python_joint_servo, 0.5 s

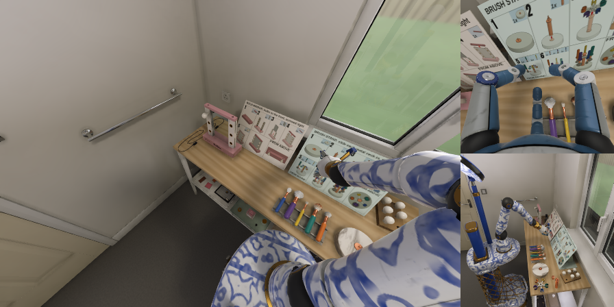R joints 44 14 40 136 29 -16 109, 548 -61 249, 72 -9 -69, -61 -54 -58, 46, tips 0 -31 147, 27 15 147, -27 16 146. Torso joints 568. Base. Head 22 50. Camera 11 180 808, 60 24 -77, 38 -93 0
arm.servo_j([0.768, 0.247, 0.693, 2.365, 0.501, -0.271, 1.910])
arm.gripper.move(0.046)
arm.move_thumb(0.000, -0.031, 0.147)
arm.move_index(0.027, 0.015, 0.147)
arm.move_middle(-0.027, 0.016, 0.146)
torso.move(0.568)
base.move(0.000, 0.000, 0.000)
head.move(0.385, 0.871)

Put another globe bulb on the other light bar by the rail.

arm.servo_j([0.834, 0.401, 0.383, 2.021, 0.260, 0.307, 1.662])
